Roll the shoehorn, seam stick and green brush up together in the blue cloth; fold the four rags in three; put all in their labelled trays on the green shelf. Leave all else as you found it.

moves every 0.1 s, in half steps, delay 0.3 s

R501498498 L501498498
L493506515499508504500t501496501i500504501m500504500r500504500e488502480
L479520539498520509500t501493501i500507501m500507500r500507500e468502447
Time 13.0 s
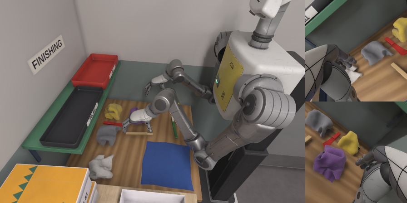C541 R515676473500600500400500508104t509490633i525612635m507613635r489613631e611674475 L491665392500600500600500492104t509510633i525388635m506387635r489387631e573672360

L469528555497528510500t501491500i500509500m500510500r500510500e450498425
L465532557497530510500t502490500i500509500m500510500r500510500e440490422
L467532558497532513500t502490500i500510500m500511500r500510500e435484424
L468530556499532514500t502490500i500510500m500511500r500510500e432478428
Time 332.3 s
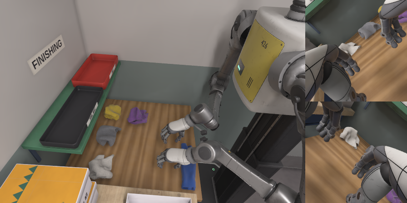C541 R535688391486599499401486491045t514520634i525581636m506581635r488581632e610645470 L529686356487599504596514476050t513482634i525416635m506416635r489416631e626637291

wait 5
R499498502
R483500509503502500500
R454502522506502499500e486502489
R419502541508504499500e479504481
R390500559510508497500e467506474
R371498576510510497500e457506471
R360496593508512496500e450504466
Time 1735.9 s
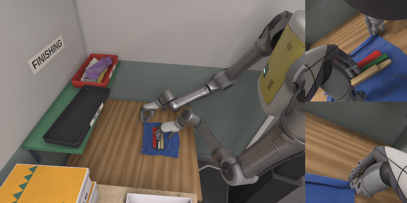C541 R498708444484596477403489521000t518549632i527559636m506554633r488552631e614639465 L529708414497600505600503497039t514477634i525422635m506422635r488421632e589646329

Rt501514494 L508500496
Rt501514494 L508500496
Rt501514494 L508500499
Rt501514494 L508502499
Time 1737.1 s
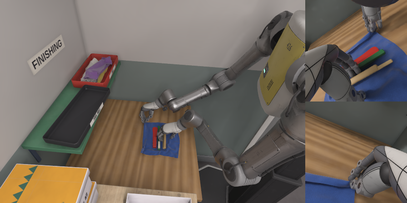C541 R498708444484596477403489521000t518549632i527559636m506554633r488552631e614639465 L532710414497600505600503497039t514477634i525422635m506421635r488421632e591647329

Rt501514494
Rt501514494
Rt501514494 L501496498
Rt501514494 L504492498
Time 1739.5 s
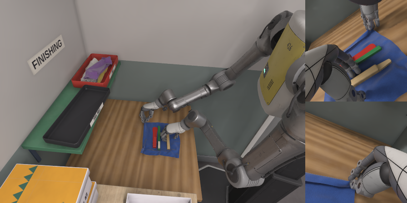C541 R498708444484596477403489521000t518549632i527559636m506554633r488552631e614639465 L537710414497600505600503497039t514477634i525422635m506422635r488421632e593647328

Rt501514494
Rt501514494
Rt501514494 Lt500499500i500501500m500501500r501501500
Rt501514494 L498500499t500497500r501502500
Rt501514494 L496500499t500499500r500501500
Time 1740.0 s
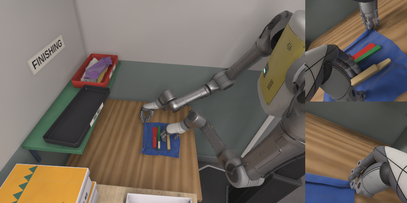C541 R498708444484596477403489521000t518549632i527559636m506554633r488552631e614639465 L537710414497600505600503497039t514477634i525422635m506422635r488421632e593647328

Rt501514494 L494500498t500497500i500503500m500503500r500503500
Rt501514494 L494500498500498503500t500496500m500501500r500504500
Rt501514494 L494500498t500500499i500501500r500501500
Rt501514494 L496500499t500498500i500502500m500503500r500502500
Rt501514494 L496500499500498503500t500499500i500501500m500501500r500503500
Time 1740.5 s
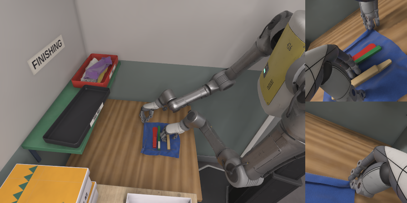C541 R498708444484596477403489521000t518549632i527559636m506554633r488552631e614639465 L536711414497600505600503497034t514474634i525424635m506424635r489424632e593647328

Rt501514494 L497500498t500494499i500503499r500505500
Rt501514494 Lt500499500i500502500m500502500r500502500
Rt501514494 L500500497t500498500i500504500m500505500r500502500
Rt501514494 L501500498500498503500t500498501m500505500r500504500
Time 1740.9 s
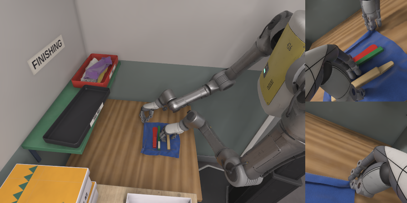C541 R498708444484596477403489521000t518549632i527559636m506554633r488552631e614639465 L535711414495600505600505499030t515472634i525426635m506426635r489427632e592647329

Rt501514494 Li500504500m500505500
Rt501514494 L501498498500500500500t501496500i500504500m500505500r500503500
Rt501514494 Lt500499500i500500501m500501500r500502500
Rt501514494 Lt500494498i500502499m500501499r500504500
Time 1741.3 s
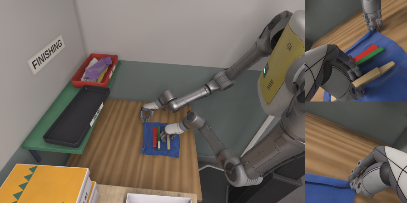C541 R498708444484596477403489521000t518549632i527559636m506554633r488552631e614639465 L534711414494600505600506499024t515469634i525430635m506430635r489431632e592647329

Rt501514494 Lt501489497i499506498m500503499r500504500
Rt501514494 Lt501486496i499508498m500504499
Rt501514494 Lt501487496i499507498r500503499
Rt501514494 Lt501488497r500504499
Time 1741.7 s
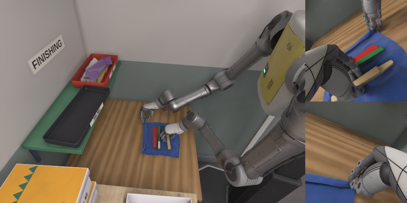C541 R498708444484596477403489521000t518549632i527559636m506554633r488552631e614639465 L534711414494600505600506499017t516466634i525432635m506433635r489434632e592647329

Rt501514494 Lt501488497m500503499
Rt501514494 Lt501488497
Rt501514494 Lt501487496
Rt501514494 Lt501487496
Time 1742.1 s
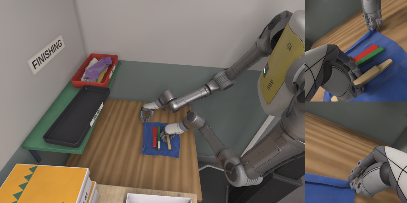C541 R498708444484596477403489521000t518549632i527559636m506554633r488552631e614639465 L534711413494600505600506499014t516464634i524434635m506434635r489436632e592647329

Rt501514494 Lt501487496
Rt501514494 Lt501487496
Rt501514494 Lt501487496
Rt501514494 Lt501487496
Rt501514494 L501496498t501487496
Rt501514494 L500488500t501487496
Rt501514494 L500482500t501487496
Rt501514494 L500478500t501487496
Rt501514494 L500480497t501487496
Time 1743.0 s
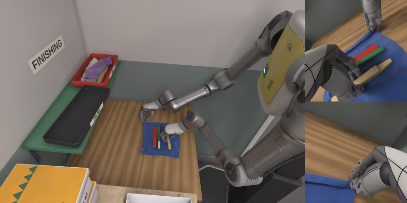C541 R498708444484596477403489521000t518549632i527559636m506554633r488552631e614639465 L534711414494600505600506499014t516464634i524434635m507435635r489437632e592647329

Rt501514494 L498482499t501487496
Rt501514494 L497486498t501487496
Rt501514494 L496488499t501487496
Rt501514494 L494490501t501487496
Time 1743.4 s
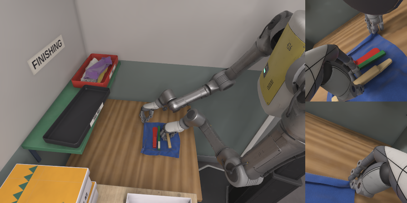C541 R498708444484596477403489521000t518549632i527559636m506554633r488552631e614639465 L534707414494600505600506499014t516464634i524434635m507435635r489437632e593647328

Rt501514494 L492494501500502500500t501487496
Rt501514494 L488496499500504500500t501487496
Rt501514494 L481498498t501487496
Rt501514494 L474496497500504500500t500487496e473496499
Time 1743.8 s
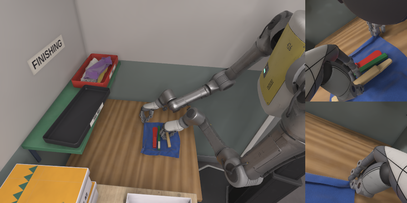C541 R498708444484596477403489521000t518549632i527559636m506554633r488552631e614639465 L533705414494600505600506499014t516464634i524434635m507435635r489437632e592647328

Rt501514494 L471496498t500487496e468496498
Rt501514494 L468498498500504500500t500487496
Rt501514494 L467498497499504502500t500487496
Rt501514494 L468496498502504501500t500487496
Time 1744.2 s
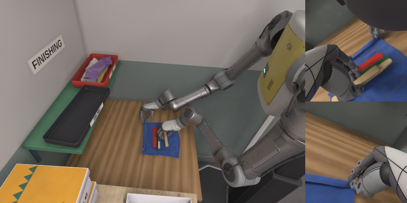C541 R498708444484596477403489521000t518549632i527559636m506554633r488552631e614639465 L529704414495600505600505497014t516464634i524434635m507435635r489437632e589646328

Rt501514494 L471496498502504501500t500487496
Rt501514494 L474498497500504500500t500487496
Rt501514494 L480498500500504500500t500487496
Rt501514494 L486498499500504500500t500487496
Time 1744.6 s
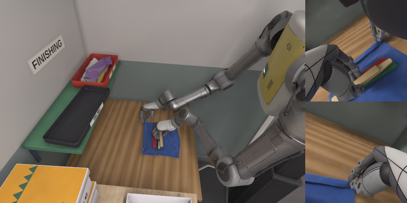C541 R498708444484596477403489521000t518549632i527559636m506554633r488552631e614639465 L522704414495600505600506494014t516464634i524434635m507435635r489437632e584646328

Rt501514494 L491500498t500487496
Rt501514494 L494502498t500487496
Rt501514494 L497504498t500487496
Rt501514494 L498504499t500487496
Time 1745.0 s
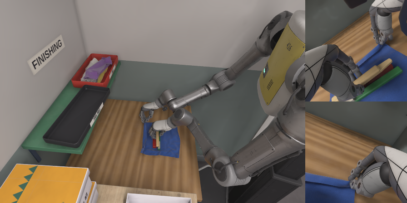C541 R498708444484596477403489521000t518549632i527559636m506554633r488552631e614639465 L517704414495600505599506491014t516464634i524434635m507435635r489437632e580645328

Rt501514494 L498506499t500487496
Rt501514494 L500506500t500487496
Rt501514494 L501504498t500487496
Rt501514494 Lt500487496
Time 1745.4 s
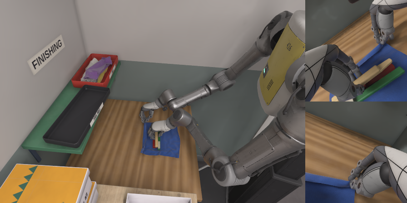C541 R498708444484596477403489521000t518549632i527559636m506554633r488552631e614639465 L516705413495600505599506491014t516464634i524434635m507435635r489437632e580645328

Rt501514494 Lt500487496
Rt501514494 Lt500487496
Rt501514494 L501498498500502500500t500487496
Rt501514494 L500500500500506500500t500487496
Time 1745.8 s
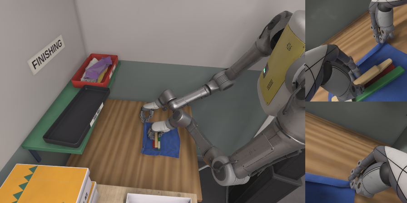C541 R498708444484596477403489521000t518549632i527559636m506554633r488552631e614639465 L516707413495600505599506491014t516464634i524434635m507435635r489437632e580645328

Rt501514494 L500500500500508500500t500487496
Rt501514494 L498500499500510500500t500487496
Rt501514494 L500500497500510500500t500487496
Rt501514494 L501500498t500487496
Rt501514494 L503502500t500487496
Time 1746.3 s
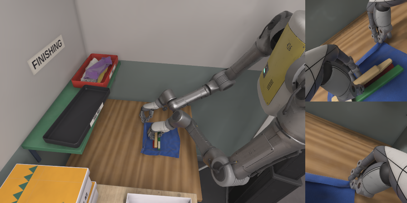C541 R498708444484596477403489521000t518549632i527559636m506554633r488552631e614639465 L516707414495600505599505486014t516464634i524434635m507435635r489437632e579644327

Rt501514494 Lt500487496
Rt501514494 L501502498t500487496
Rt501514494 L501502498t500487496
Rt501514494 L501502498t500487496
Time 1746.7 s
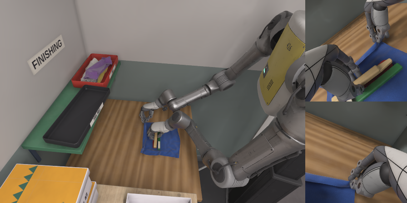C541 R498708444484596477403489521000t518549632i527559636m506554633r488552631e614639465 L516707414495600505598505483014t516464634i524434635m507435635r489437632e578644326

Rt501514494 Lt500487496
Rt501514494 Lt500487496
Rt501514494 Lt500487496
Rt501514494 Lt500487496
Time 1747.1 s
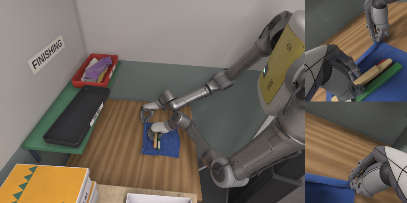C541 R498708444484596477403489521000t518549632i527559636m506554633r488552631e614639465 L516708414495600505598505483014t516464634i524434635m507435635r489437632e578644326

Rt501514494 Lt500487496
Rt501514494 Lt500487496
Rt501514494 Lt500487496
Rt501514494 Lt500487496
Rt501514494 Lt500491497i500504499m500502499r500502499
Rt501514494 Lt500498500i500501500m500501500r500501500
Rt501514494 Lt500501500i500499500m500499500r500499500
Rt501514494
Rt501514494 Lt500500499i500499500m500499500r500499500
Rt501514494 Lt500501500i500499500m500498500r500499500
Rt501514494 Lt500501500i500499500r500498500
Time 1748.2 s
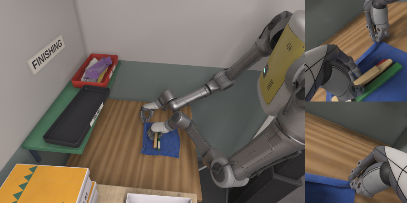C541 R498708444484596477403489521000t518549632i527559636m506554633r488552631e614639465 L516708414495600505598505483016t516466634i525432635m507434635r489436632e578644326

Rt501514494 Li500499500
Rt501514494 Lt500502500i500498500m500498500r500497500
Rt501514494 Lt500503500m500498500r500494499
Rt501514494 Lm500497500
Rt501514494 Lt500503500i500498500m500497500r500496500
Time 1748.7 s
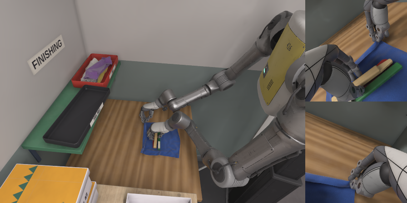C541 R498708444484596477403489521000t518549632i527559636m506554633r488552631e614639465 L516708414495600505598505483019t516467634i525431635m507432635r489433632e578644326

Rt501514494 L501496498i500498500m500497500r500497500
Rt501514494 Lt500503500i500497500
Rt501514494 Lm500498500r500498500
Rt501514494 L501496498
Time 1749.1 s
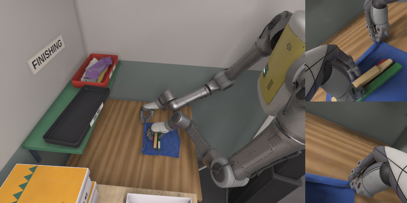C541 R498708444484596477403489521000t518549632i527559636m506554633r488552631e614639465 L516708414495600505598505483026t515470634i525429635m507428635r489428631e578644326

Rt501514494 L501492498t500501500i500499500r500499500
Rt501514494 L502488497
Rt501514494 L502484497t500501500i500499500m500499500r500499500
Rt501514494 L501482496e491496495
Rt501514494 L500480497t500501500i500499500m500499500r500499500
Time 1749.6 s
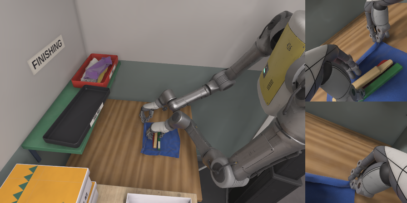C541 R498708444484596477403489521000t518549632i527559636m506554633r488552631e614639465 L516707413495600505598505483030t515472634i525426635m507426635r489425631e578644326

Rt501514494 L500478497
Rt501514494 L502478497
Rt501514494
Rt501514494
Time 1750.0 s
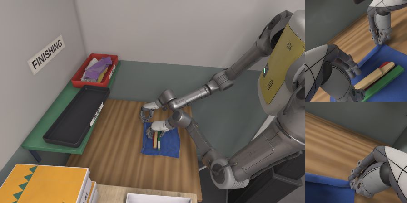C541 R498708444484596477403489521000t518549632i527559636m506554633r488552631e614638465 L516704413495600505598505483032t515473634i525425635m507425635r489424631e577644325

Rt501514494 L500498500
Rt501514494
Rt501514494
Rt501514494 Lt500501500i500499500m500499500r500499500
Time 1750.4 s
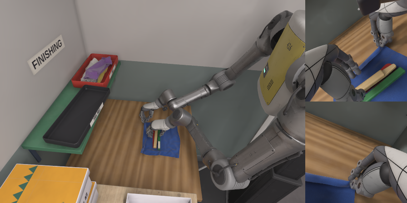C541 R498708444484596477403489521000t518549632i527559636m506554633r488552631e614639465 L516701413495600505598505483033t515474634i525425635m507425635r489424631e577644324

Rt501514494 L497496490
Rt501514494 L492494478500496500500t500502500i500499500m500499500
Rt501514494 L488494470500494500500
Rt501514494 L486494469502494501500i500499500m500499500r500499500
Rt501514494 L485494470502496501500
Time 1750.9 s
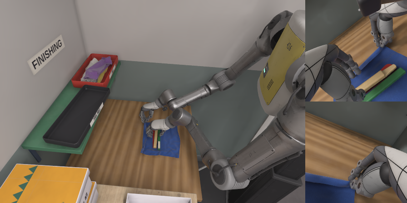C541 R498708444484596477403489521000t518549632i527559636m506554633r488552631e614639465 L515701412495600505598505483034t515474634i525424635m507424635r489423631e577644324

Rt501514494 L485494470501496498500t500501500i500499500m500499500r500499500
Rt501514494 L487496472501494498500r500499500e491498483
Rt501514494 L485498473t500502500i500499500m500499500r500499500
Rt501514494 L484498475502494501500
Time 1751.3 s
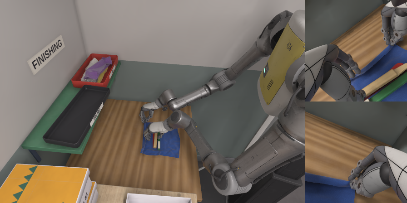C541 R498708444484596477403489521000t518549632i527559636m506554633r488552631e614639465 L513700407495600506599506487036t514475634i525423635m507423635r489422631e578644320

Rt501514494 L485498478i500499500m500499500r500499500
Rt501514494 L485498478500496500500
Rt501514494 L485500478500496500500i500499500m500499500r500499500
Rt501514494 L483502479500496500500
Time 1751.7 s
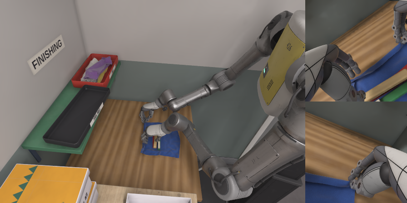C541 R498708444484596477403489521000t518549632i527559636m506554633r488552631e614639465 L509700401495600506599505491039t514477634i525422635m507422635r489421632e577644316

Rt501514494 L485504480500496500500t500501500i500499500m500499500r500499500
Rt501514494 L484504482
Rt501514494 L484506482500498500500i500499500
Rt501514494 L482506484500496500500
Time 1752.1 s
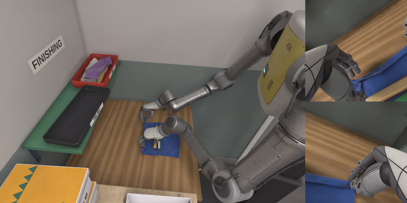C541 R498708444484596477403489521000t518549632i527559636m506554633r488552631e614639465 L505700396495600507600505493040t514477634i525421635m507421635r489420632e576643314

Rt501514494 L482508484t500501500m500499500r500499500
Rt501514494 L483510486
Rt501514494 L483510486500498500500e485494496
Rt501514494 L487506490
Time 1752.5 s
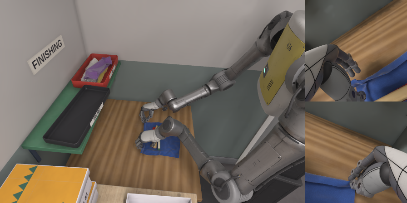C541 R498708444484596477403489521000t518549632i527559636m506554633r488552631e614639465 L502701393496600506600505495042t514478634i525420635m507420635r488419632e575643313

Rt501514494 L497502495502498501500
Rt501514494
Rt501514494
Rt501514494
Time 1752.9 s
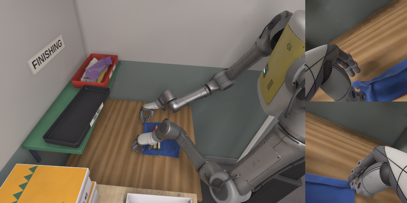C541 R498708444484596477403489521000t518549632i527559636m506554633r488552631e614639465 L498704390496600506600504497043t514479634i525420635m507419635r488419632e573642312

Rt501514494 L500498500
Rt501514494
Rt501514494 L499498502
Rt501514494
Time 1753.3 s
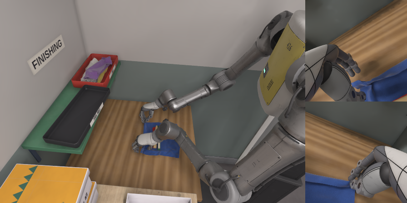C541 R498708444484596477403489521000t518549632i527559636m506554633r488552631e614639465 L498704390495600507600505498043t514479634i525420635m507419635r488419632e573642312

Rt501514494
Rt501514494
Rt501514494
Rt501514494 L503502500
Rt501514494 L501510498498500499500r500501500
Rt501514494 L501518498
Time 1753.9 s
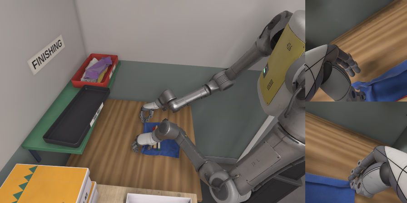C541 R498708444484596477403489521000t518549632i527559636m506554633r488552631e614639465 L497704390495600507600505498043t514479634i525420635m507419635r488419632e573642312

Rt501514494 L501520498t500495500i500503500m500502500
Rt501514494 L501520498501500498500t500499500i500501500r500501500
Rt501514494 L500518497t500496500i500503500
Rt501514494 L500514497500500497500t500501500i500500501r500501500
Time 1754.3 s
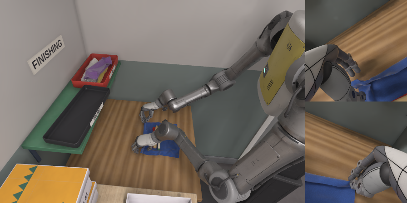C541 R498708444484596477403489521000t518549632i527559636m506554633r488552631e614639465 L497707390496600506600504498043t514479634i525420635m507419635r488419632e573642313

Rt501514494 L501510498i500499500
Rt501514494 L501504498t500500501i500502500m500502500r500503500
Rt501514494 L501500498t500498500i500504499m500501500r500506500
Rt501514494 Lt500501500i500501500r500503500
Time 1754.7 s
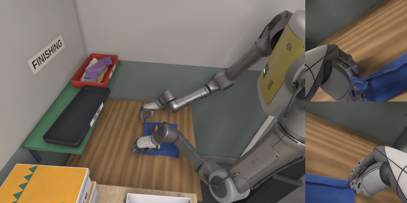C541 R498708444484596477403489521000t518549632i527559636m506554633r488552631e614639465 L497710390497600507600503498038t514476634i525422636m507421635r489420632e573642314

Rt501514494 L501498498500500503500t500498500i500503500m500503500r500502500
Rt501514494 Lt501496500i500504500m500505500r500504500
Rt501514494 L503500500500500503500i500505500m500505500
Rt501514494 Lt501496500i500505500m500505500r500505500
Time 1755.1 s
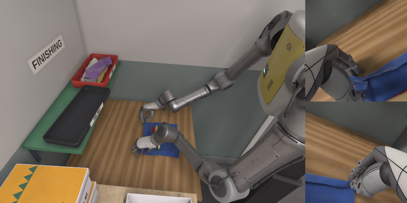C541 R498708444484596477403489521000t518549632i527559636m506554633r488552631e614639465 L497711390498600506600503498037t514476634i525424635m507422635r489425632e573642315

Rt501514494 L500498500500500503500t501496500i500504500m500505500r500504500
Rt501514494 Li500505500m500505500r500505500
Rt501514494 L501498498500500503500t501496500i500505500m500505500r500504500
Rt501514494 L503498500500500503500t501495500i500505500m500505500r500505500
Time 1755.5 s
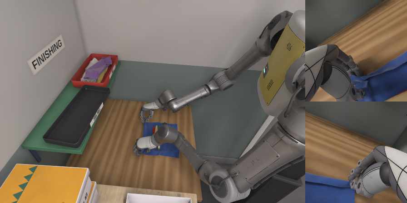C541 R498708444484596477403489521000t518549632i527559636m506554633r488552631e614639465 L497711390496600506600504498027t515472634i525429635m507428635r489429632e573642314

Rt501514494 L503498500500500503500i500504500m500505500r500504500
Rt501514494 L503498500499500504500t501496500i500505500m500505500r500505500
Rt501514494 Lt501496500i500506500m500505500r500506500
Rt501514494 L503498500500500503500i500506500m500505500r500506500
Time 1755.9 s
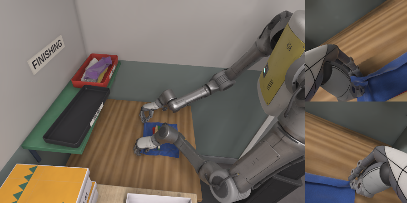C541 R498708444484596477403489521000t518549632i527559636m506554633r488552631e614639465 L497711390494600507600506498014t516466634i525436636m507436635r489436632e574642314

Rt501514494 Lt501496501i500506500m500505500r500506500
Rt501514494 Lt501496500i500506499m500506500r500506500
Rt501514494 L501498498t501495500i500506499m500506500r500505500
Rt501514494 Lt501494500m500505500
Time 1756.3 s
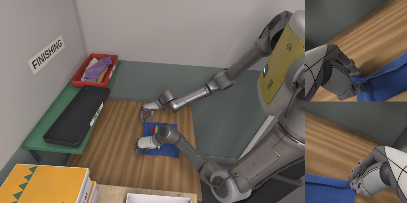C541 R498708444484596477403489521000t518549632i527559636m506554633r488552631e614639465 L497711390492599506600508498004t517462634i525442636m507441636r489442632e574643314

Rt501514494
Rt501514494 Lt501494498i499504498m499503498
Rt501514494 Lt502485495i497508497m499506497
Rt501514494 Lt503477491i496512495m499508496
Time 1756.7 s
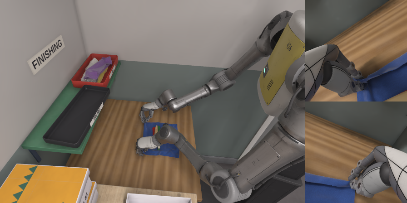C541 R498708444484596477403489521000t518549632i527559636m506554633r488552631e614639465 L497711390492599507600508498000t517459636i526447635m507447637r489448632e574643314

Rt501514494 Lt503473490i496513495m499508496
Rt501514494 Lt503474490
Rt501514494 Lt503474490
Rt501514494 L504498498t503475490i494511495
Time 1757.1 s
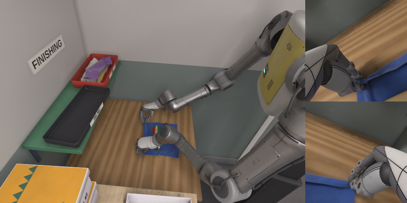C541 R498708444484596477403489521000t518549632i527559636m506554633r488552631e614639465 L497711390492599507600508498000t517459635i526447635m507448636r489449632e574643314

Rt501514494 Lt503475490
Rt501514494 Lt503475490
Rt501514494 Lt503475490
Rt501514494 Lt503476490
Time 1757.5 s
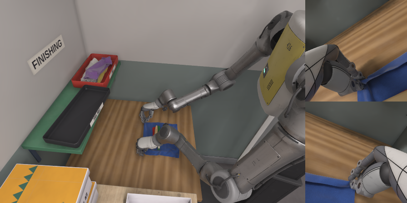C541 R498708444484596477403489521000t518549632i527559636m506554633r488552631e614639465 L497711390492599507600508498000t517458635i528449634m506449636r489449632e575643314

Rt501514494 Lt503476490
R504496498503502500500t501514494 L503496500t503476490
R507492498504504498500t501514494 L507492498t503476490
R508490496505504497500t501514494 L510488497t503476490
R510490497507504498500t501514494 L510488497500502500500t503476490
R510492497507506498500t501514494 L510488497t503476490e495498491
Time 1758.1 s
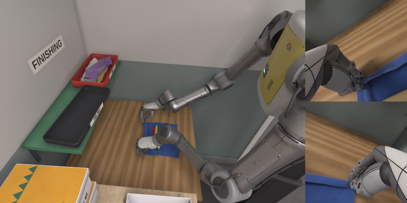C541 R498708444484596478403489521000t518549632i527559636m506554633r488552631e614639464 L497711390492599507600508498000t517457635i528448635m506449636r489449632e575643314

R508492499505506497500t501514494 L510488497t503476490
R507490498505506497500t501514494 L510488497t503476490
R507492498507506498500t501514494 L511490499t503476490
R508492496507506498500t501514494 L510488500500502500500t503476490
